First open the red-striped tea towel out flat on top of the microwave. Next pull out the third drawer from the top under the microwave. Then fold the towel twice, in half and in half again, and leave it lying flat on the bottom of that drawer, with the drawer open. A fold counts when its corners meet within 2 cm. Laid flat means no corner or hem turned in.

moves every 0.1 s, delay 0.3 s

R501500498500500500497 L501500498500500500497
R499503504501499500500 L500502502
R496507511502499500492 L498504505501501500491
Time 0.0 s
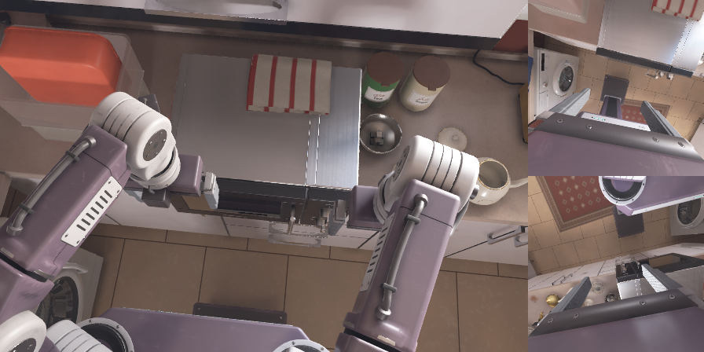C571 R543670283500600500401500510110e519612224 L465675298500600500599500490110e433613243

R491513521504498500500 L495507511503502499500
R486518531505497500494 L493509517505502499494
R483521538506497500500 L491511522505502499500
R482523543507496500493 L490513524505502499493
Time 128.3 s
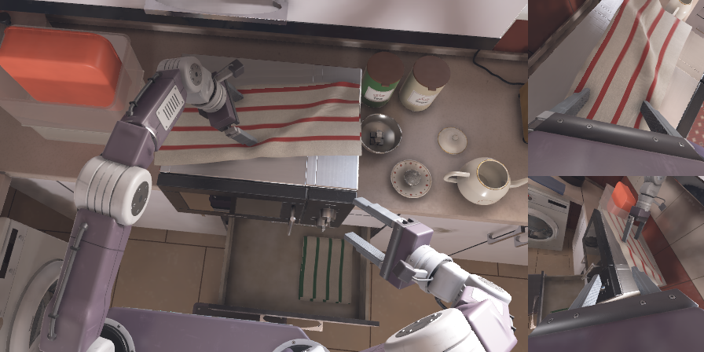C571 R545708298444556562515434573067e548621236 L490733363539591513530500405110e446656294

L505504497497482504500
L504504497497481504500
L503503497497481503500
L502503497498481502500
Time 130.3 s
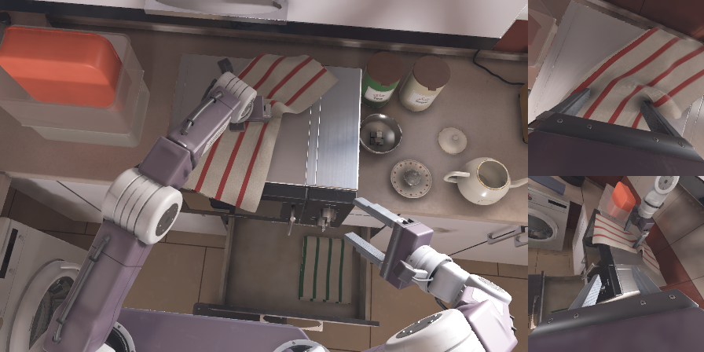C571 R545708298444556562515434573067e548621236 L486734365498595532600500505110e458654288

hold
hold
hold
hold
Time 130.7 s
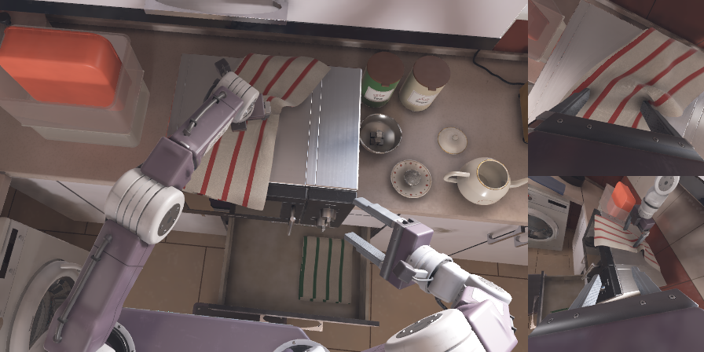C571 R545708298444556562515434573067e548621236 L486734365496595532599500512110e458655288

hold
hold
hold
hold
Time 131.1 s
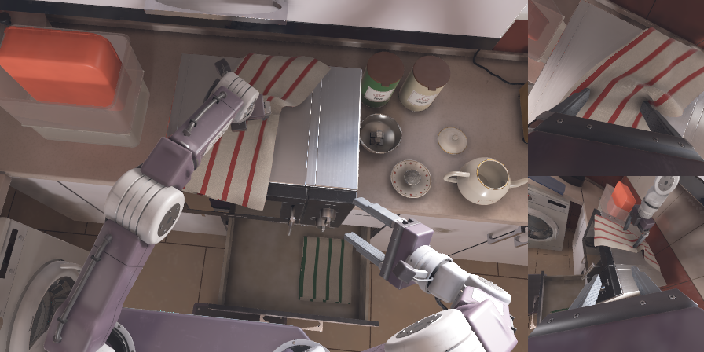C571 R545708298444556562515434573067e548621236 L486734365496595532599500512110e458655288

hold
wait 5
L497503497499498500500
L492502496499496500500
L486503496500493499500
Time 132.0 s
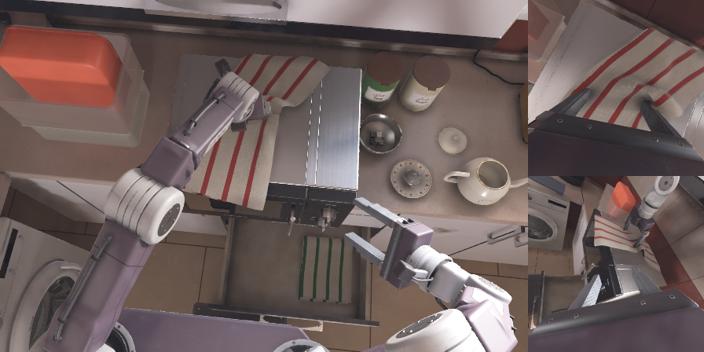C571 R545708298444556562515434573067e548621236 L486734365496595532599500512110e458655288

L482503496500491499500
L483503496500491500500
L486502496500492500500
L491502497500495500500
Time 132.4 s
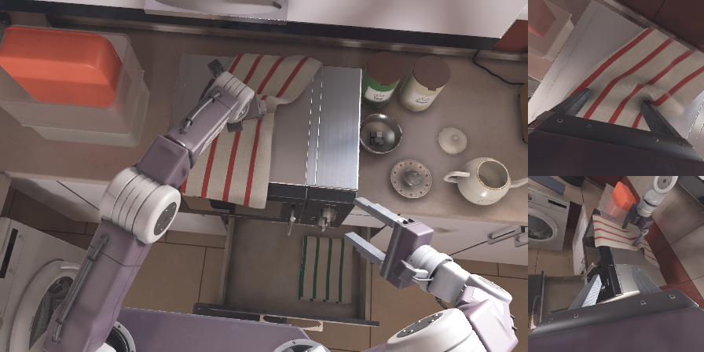C571 R545708298444556562515434573067e548621236 L482734365494595531598500519110e457653288

hold
hold
hold
hold
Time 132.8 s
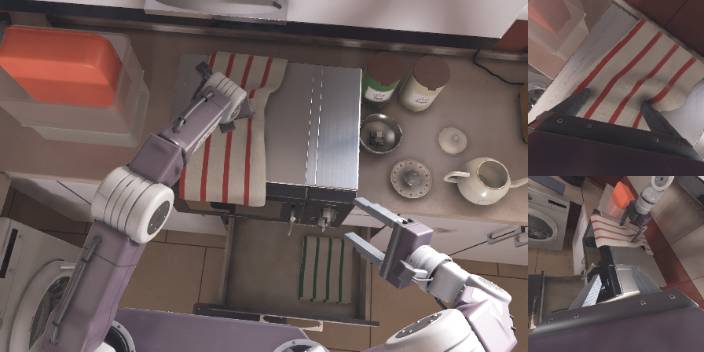C571 R545708298444556562515434573067e548621236 L477734364491595531596500527110e455651287

hold
hold
hold
hold
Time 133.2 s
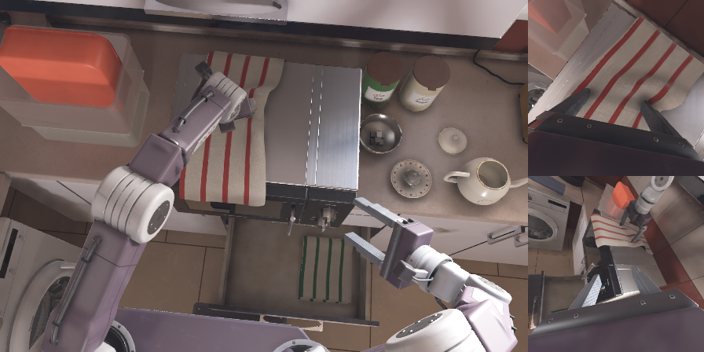C571 R545708298444556562515434573067e548621236 L477734364491595531596500527110e455651287

hold
L497493495501499497496
L494483492502499494490
R500500498 L490472489505499490500
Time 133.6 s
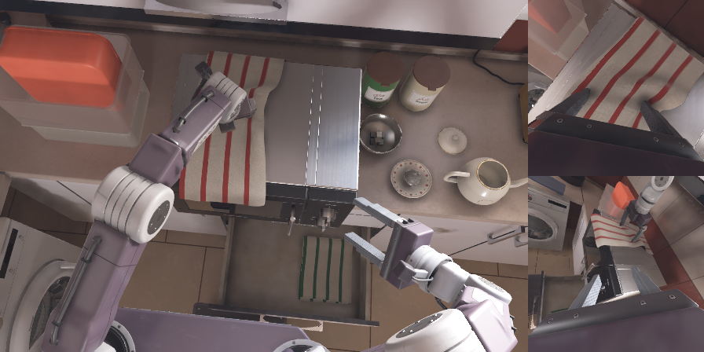C571 R545708298444556562515434573067e548621236 L477734364491595531596500528110e455651287

R499500497 L486467484507499488492
R497500497502499500500 L483473480508498486500
R495501497503498501500 L483484478508497485496
R494502498503498501500 L484492478508496486500
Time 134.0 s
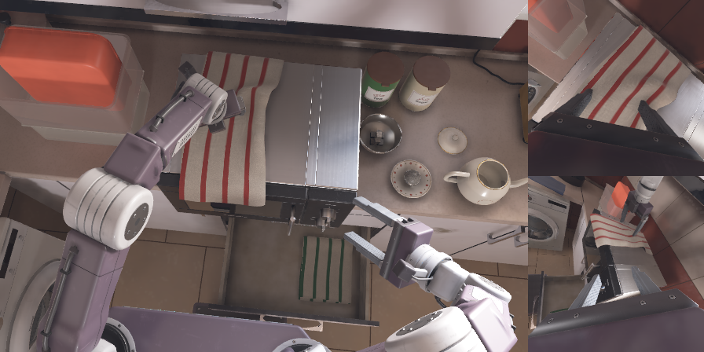C571 R545708298444556562515434573067e548621236 L473725361501594535595488528095e450641283

R495502499 L485495480507496486496
R496502499502499500500 L488496483506498488500
R497501498502499500500 L489496486504499491500
R497501497502499501500 L491497487503499493500
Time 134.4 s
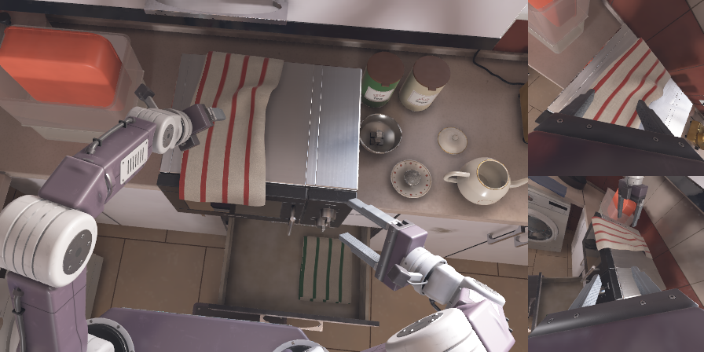C571 R542708298443553562514431571067e548621236 L466719353519586547589464529087e439625270

R498501498502499501503 L492497488503499493496
R497501498502499500500 L491498485503499490500
R495501498502499500500 L488497483504500487500
R494502498502498501500 L484494482505500485496
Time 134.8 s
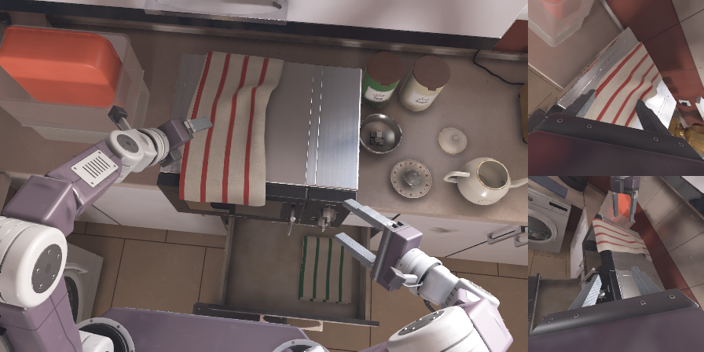C571 R540709297441551563514430570067e549621237 L461717347529580553582451529083e432621263

R493502497503498501500 L482493479505501484500
R493502497503498501500 L482493478504502483495
R493502498503498500500 L482494477503503483500
R490504499504497500500 L483497474502504483497
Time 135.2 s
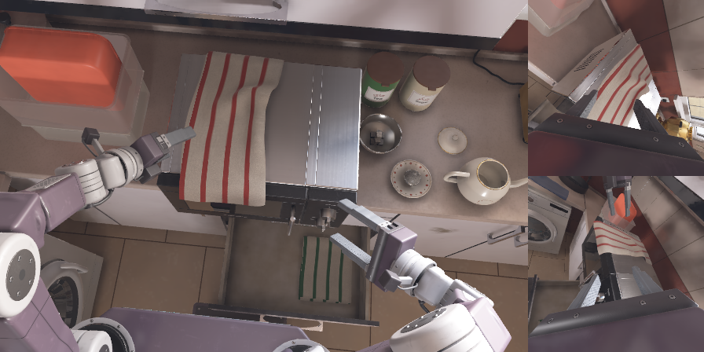C571 R538709297440549563513428568070e550622237 L455715342541571557572436527079e426619259

R483508499506496501500 L483502469500506483500
R475513501508494502500 L485508464498507484500
R466519503510492503500 L489516459496508486500
R461523505512491503500 L494523458495508488500
